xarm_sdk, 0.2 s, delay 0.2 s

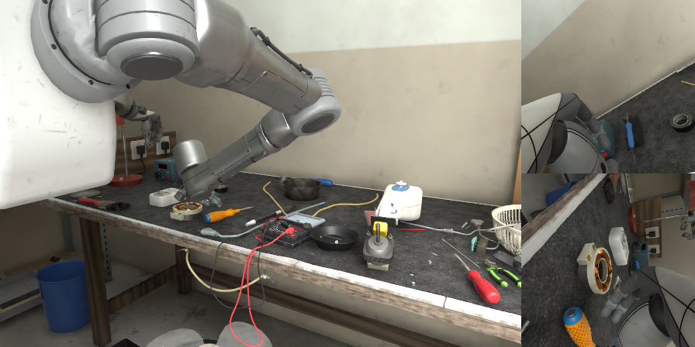R 619 126 60, 65 -21 -73, 29 96 -1, 37, tips 14 25 134, 25 78 135, 6 79 135, -11 80 131. L 698 439 202, 30 7 -95, -93 -20 -31, 5, tips 17 -35 122, 18 -67 124, 7 -47 80, -11 -44 71. Camera -220 -582 389, 82 53 -22, 54 -84 -1
right.set_servo_cartesian([618.7, 126.3, 60.0, -179.5, 43.3, 163.2])
right.set_gripper_position(304)
right.move_thumb(14.4, 25.2, 133.9)
right.move_index(24.9, 77.9, 135.3)
right.move_middle(6.5, 79.1, 134.9)
right.move_ring(-11.2, 79.6, 131.5)
left.set_servo_cartesian([698.1, 439.1, 201.9, -162.1, 0.1, -77.9])
left.set_gripper_position(45)
left.move_thumb(17.2, -35.2, 121.9)
left.move_index(18.2, -67.1, 123.9)
left.move_middle(7.1, -46.6, 79.8)
left.move_ring(-10.6, -43.5, 71.3)

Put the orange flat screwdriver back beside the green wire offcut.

right.set_servo_cartesian([636.0, 121.2, 31.1, -179.3, 42.2, 163.8])
right.set_gripper_position(321)
right.move_thumb(13.9, 23.2, 134.2)
right.move_index(25.1, 78.5, 135.4)
right.move_middle(6.5, 79.0, 134.9)
right.move_ring(-11.2, 79.5, 131.5)
left.set_servo_cartesian([698.1, 439.4, 201.4, -162.1, 0.1, -77.9])
left.set_gripper_position(44)
left.move_thumb(17.2, -35.5, 122.0)
left.move_index(18.0, -66.7, 123.8)
left.move_middle(7.0, -46.4, 79.3)
left.move_ring(-10.6, -43.1, 71.5)
